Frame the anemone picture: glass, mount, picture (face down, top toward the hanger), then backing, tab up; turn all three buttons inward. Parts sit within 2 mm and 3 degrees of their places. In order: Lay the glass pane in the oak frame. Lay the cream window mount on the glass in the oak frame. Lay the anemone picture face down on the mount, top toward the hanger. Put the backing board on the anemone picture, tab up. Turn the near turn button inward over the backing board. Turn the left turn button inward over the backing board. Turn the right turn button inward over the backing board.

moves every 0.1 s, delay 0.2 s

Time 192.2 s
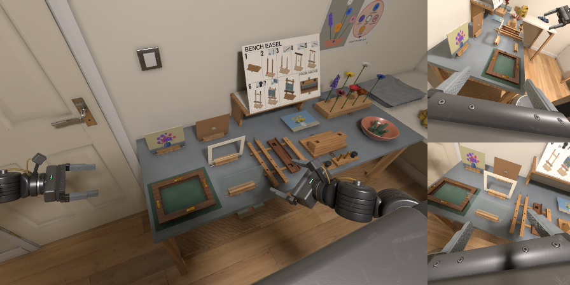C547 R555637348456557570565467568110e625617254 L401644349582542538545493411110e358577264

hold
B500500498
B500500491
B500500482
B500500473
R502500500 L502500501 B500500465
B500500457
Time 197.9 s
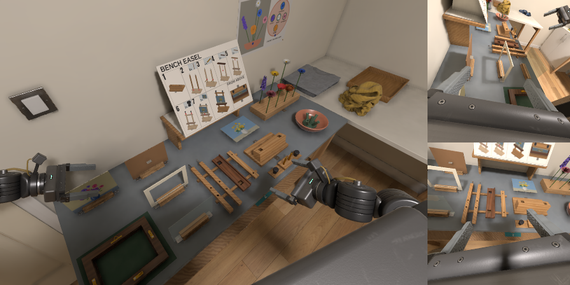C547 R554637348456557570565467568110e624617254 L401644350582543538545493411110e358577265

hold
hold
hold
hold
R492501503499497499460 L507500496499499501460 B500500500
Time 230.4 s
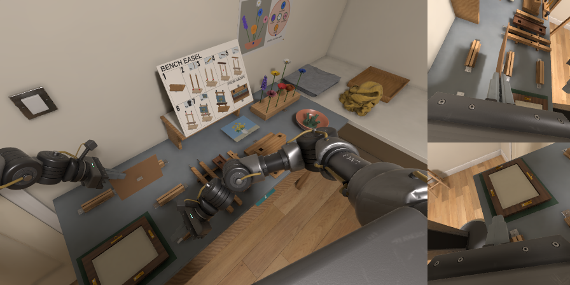C547 R467670310435567463451500587000e570602345 L419652355557574537564489424002e366562279

L501503440494501496500e476505461
L501505440494501495500
L501506441494501496500
L501507442494500496500
L501510443495500496500e486512459
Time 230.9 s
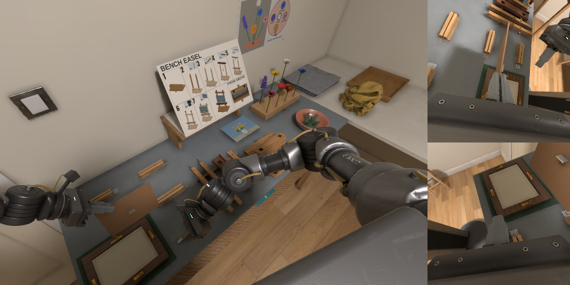C547 R467670310435567463451500587000e570602345 L420652325561573530563478425002e353562260

L501513448495500496500
L501514456496500497500
L500512471
L500509484499501499500
L501505494
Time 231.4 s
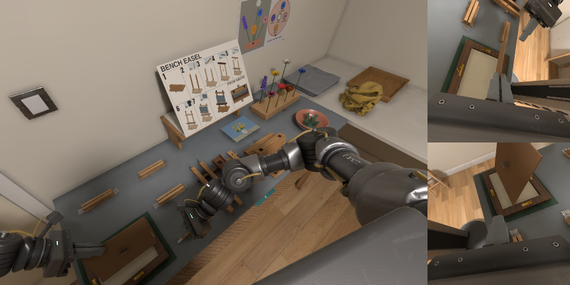C547 R467670310435567463451500587000e570602346 L420658297566571523561467428002e346567241

L501502498499500500500
hold
hold
L500502500
L500505499
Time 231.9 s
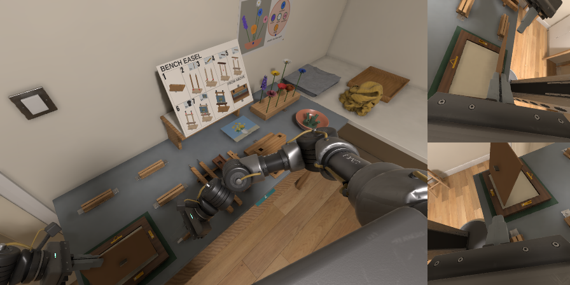C547 R467670310435567463451500587000e570602345 L420661293567571522560466428002e346568239

L501508499
L501509499500500499500
L502507499
L502505499501500499500
L502503498
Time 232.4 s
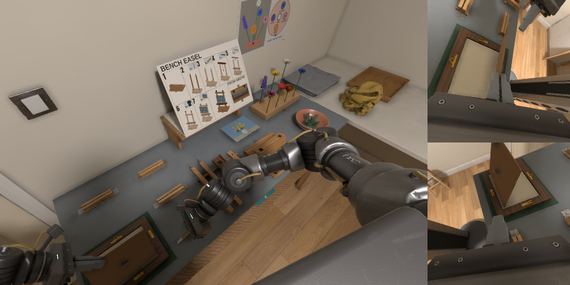C547 R467670310435567463451500587000e570602345 L420663292567571522560466428002e346570239

L501502497502499498500
L500502496
L500502496
L499501498501500499500
L500501498500500499524
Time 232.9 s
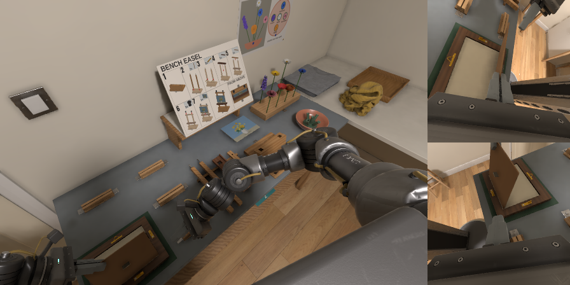C547 R467670310435567463451500587000e570602345 L421665291568569524560466428002e346572238

L500501499500500500500
hold
hold
hold
hold
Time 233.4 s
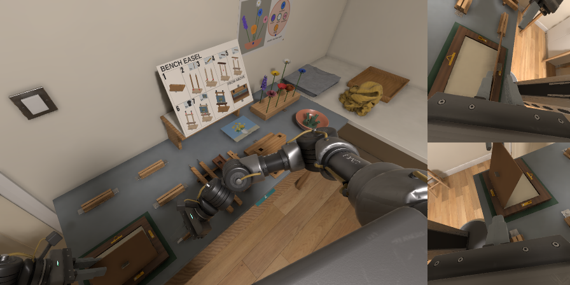C547 R467670310435567463451500587000e570602345 L421666290569568525560466428026e346573237

L497501503
L494503507
L489508514
L485512518
L483516520
L484520520
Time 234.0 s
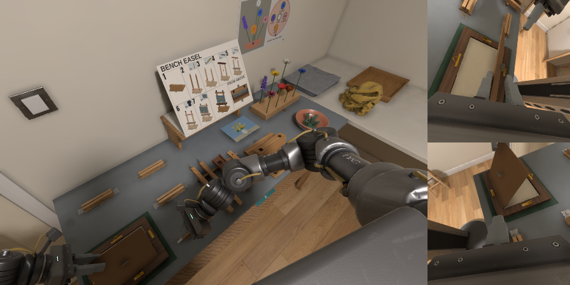C547 R467670310435567463451500587000e570602345 L418667293569568525560466428026e347573239

L486523518
L488524514
L492523510
L495522506
L498518504
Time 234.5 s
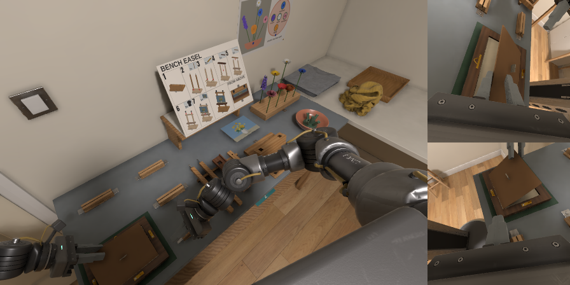C547 R467670310435567463451500587000e570602345 L410679303569568524560466428026e351580246

L499514502
L499509502
L498506503
L497503504
L496500505
